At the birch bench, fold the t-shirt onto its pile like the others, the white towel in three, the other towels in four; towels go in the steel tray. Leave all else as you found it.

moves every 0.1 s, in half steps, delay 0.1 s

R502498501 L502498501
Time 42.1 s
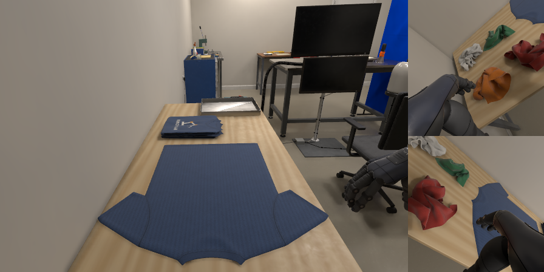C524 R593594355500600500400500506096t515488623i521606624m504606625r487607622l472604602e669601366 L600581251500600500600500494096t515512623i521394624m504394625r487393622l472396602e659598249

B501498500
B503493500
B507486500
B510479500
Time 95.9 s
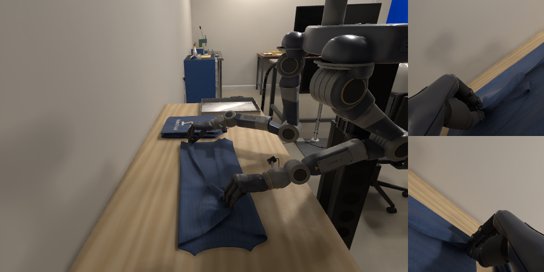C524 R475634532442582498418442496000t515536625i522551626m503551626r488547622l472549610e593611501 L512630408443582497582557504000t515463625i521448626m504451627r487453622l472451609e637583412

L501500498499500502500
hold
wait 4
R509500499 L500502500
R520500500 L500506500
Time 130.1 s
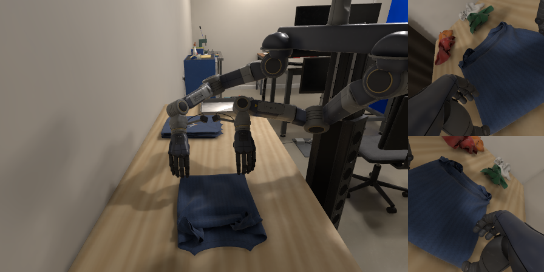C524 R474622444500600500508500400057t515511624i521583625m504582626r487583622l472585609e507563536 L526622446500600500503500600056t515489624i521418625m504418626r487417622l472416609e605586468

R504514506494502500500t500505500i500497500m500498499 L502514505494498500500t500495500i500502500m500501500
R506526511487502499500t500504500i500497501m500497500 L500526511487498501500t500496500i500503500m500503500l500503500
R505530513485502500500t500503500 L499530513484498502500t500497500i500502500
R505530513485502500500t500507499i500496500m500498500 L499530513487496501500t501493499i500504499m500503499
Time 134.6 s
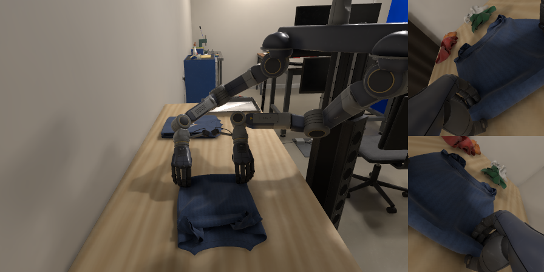C524 R475637444501599488506487401029t515523625i521567626m504568626r487564622l472568609e515576536 L526637447500599488500512599031t515477624i521430626m504431625r487435622l472435609e604589465

R502506496t500505500i500493500m500494500r500494500l500495500 L502502494t500495500i500506500r500505500l501505500
R502506496t500505500i500493500m500494500r500494500l501494500 L502504494t500495500i500507499m500505500r500506500l501505500
R502506496t500506499i500492499m500494499r500494500l501494500 L502504494t500495500i500507499m500505500r500506500l500505500
Rt500506499i500491499m500493499r500494500l500494500 L502504494t500494500i500507499m500505500r500506500l500504500
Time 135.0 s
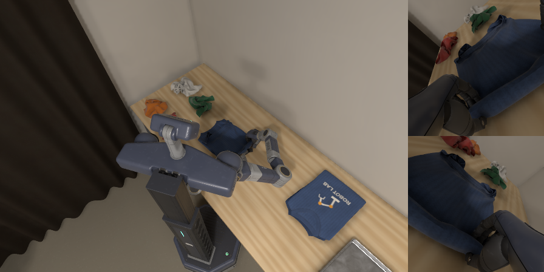C553 R530873512492599509433487573020t515527625i521562626m504563626r487557622l473561609e558812414 L493873477493599510562512422022t515473625i521435626m504437625r487441622l473441609e444825414

R498506501t500507499i500491499r500494499l500495500 L495504503t500494500i500506500m500505500r500506500l500504500
R496506502i500497499m500494500r500493499l500495500 L495504503t500493500i500501500m500505500r500506500l500505500
Rt500501500m500494500r500494499l500494500 L495506503t500493499m500505500r500506500l500505500
R499504498m500494500l500494500 L496506502t500492499m500505500r500506500l500505500
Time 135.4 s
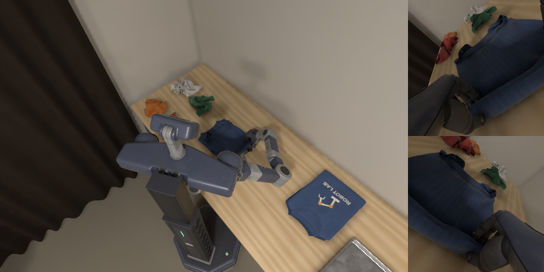C553 R530873512492599509433487573015t516528625i521559626m503558626r487549622l472554609e558812415 L493873478493599510562512422013t515468625i521437626m504442626r487448622l472447609e444825414

Rt500505499i500495499m501498499r501501500l500499500 Lt500491499m500506500l500504500
R499506498t500511497i500493498m501498498 Lt500497499m500506499
Rt500516496i500491497m501497497l500501500 Lm500507499
R499506498i500491497m500496498r500501500 Lt500492497i500504499m500503498r500496499l501496500
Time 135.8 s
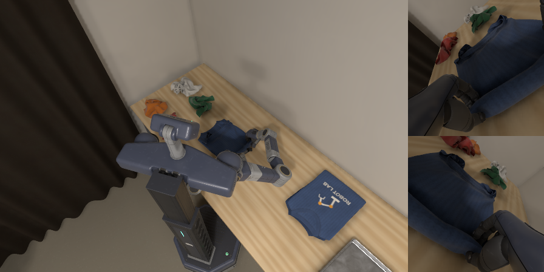C553 R530873512492599509433488573011t516531624i521556625m504557625r488550621l472553609e558812415 L493873478493599510562512422011t515467625i521437626m504446626r487453622l472451609e444825414

Lt501486497i500506499m501503498
L497508499t501483495i500507498m501504497
Ri499493498
Rt500512497 Lm500505498
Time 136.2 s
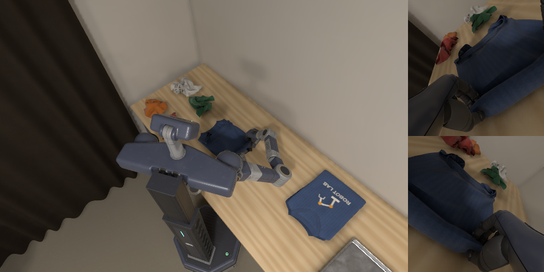C553 R530873512492599509433488573010t516532624i521556626m504557625r488550621l472552609e558812415 L493873478493599510562512422006t516463624i521439625m504445626r487448621l473447609e444825414

hold
Ri499492498r500499500
Rm500495499
Rl500499500
Rt500513496r500499500
R500504500i500492497m501495498 L497504499
R499494498r500499500l501499500e498490501 L497494499e500490500
R499478498e497474499 L497478499e500472500
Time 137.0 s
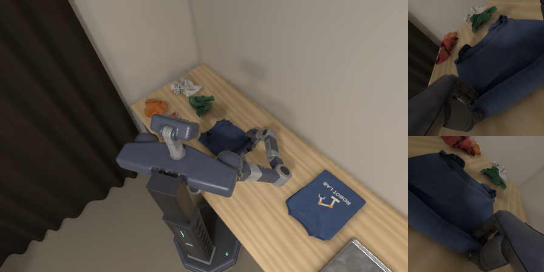C553 R530872512492599509433488573009t516532624i521555626m504557626r488549622l472551609e558811415 L493872478493599510562512422005t516462624i521440625m504444626r487448621l473447609e444825414

R499460498e499460498 L497462499e501460502
R497446499e502454499 L497448499e502456499
R497446499e502456499 L496448497e503458501
R499456498e500460500 L496456497e501458502
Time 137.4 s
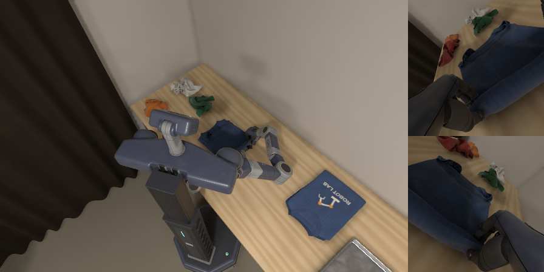C553 R530863512492599509433488573007t516533624i522554626m504556625r488549622l473550610e559802415 L493863478493599509562512422005t516462624i521440625m504444626r487448621l473447609e444816414

R499460498e500460500 L497460499e501458502
R497458499e500460500 L498460501e503458501
R497460499e498462501 L497460499e503460501
R497460499e498462501 L497460499e501460502
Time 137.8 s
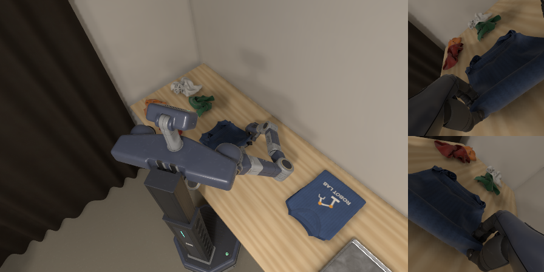C553 R530854512492599509433488573007t516533624i522554626m504556625r488549622l473550609e559793415 L493855478493599509562512422005t516462624i521440625m504444626r487448621l473447609e444807414

R497464499e498462501 L497464499e502460504
R497478499e496470502 L497478499e502466504
hold
hold
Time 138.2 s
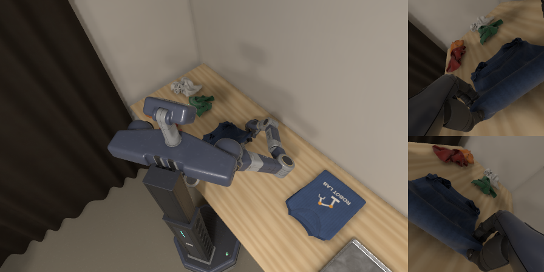C553 R530849512492599509433488573007t516533624i522554626m504556625r488549622l473550609e558787415 L492849478493599509562512422005t516462624i521440625m504444626r487448621l473447609e443800414

hold
hold
hold
hold
hold
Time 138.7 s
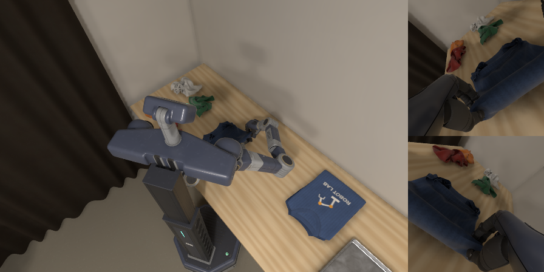C553 R530849512492599509433488573007t516533624i522554626m504556625r488549622l473550609e558788415 L492849478493599509562512422005t516462624i521440625m504444626r487448621l473447609e443801414

R496494500 L496494500
R489474508501500502500 L489476508503500501500
R482454517504500503500 L479458516504500503500
R478446519505500504500 L475448521504500503500
R477446520505500504500e509480516 L473446522504500503500
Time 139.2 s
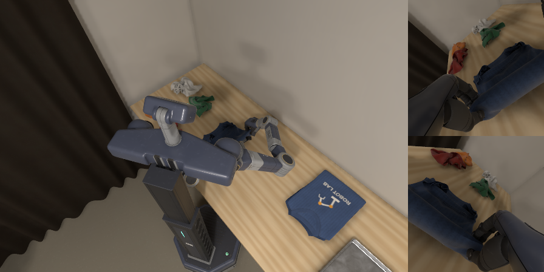C553 R528842515490599510433486573007t516533624i522554626m504556625r488549622l473550609e559786417 L490843481491599511561514422005t516462624i521440625m504444626r487448621l473447609e443801414

R478446521504502503500 L475446521504500503500
R479446520504500503500 L475446521505500504500
R478446519505500504500 L476448522505500504500
R478446519505500504500 L474448523504500503500
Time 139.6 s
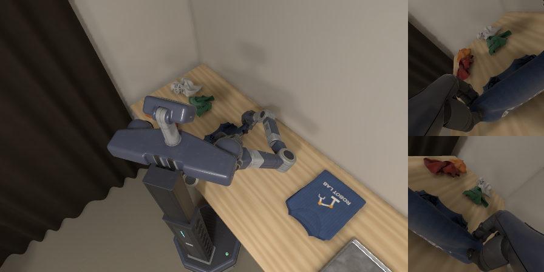C553 R523831520488598513434482573007t516533624i522554626m504556625r488549622l473550609e561781420 L485831486489598514561518423005t516462624i521440625m504444626r487448621l473447609e443801415

R477448520504500503500e506476519 L474448523505500502500e507494501
R477448520504502503500 L475448521506502503500
R478448519505504504500 L475448521507504505500
R478448519507504505500 L474448523507504505500
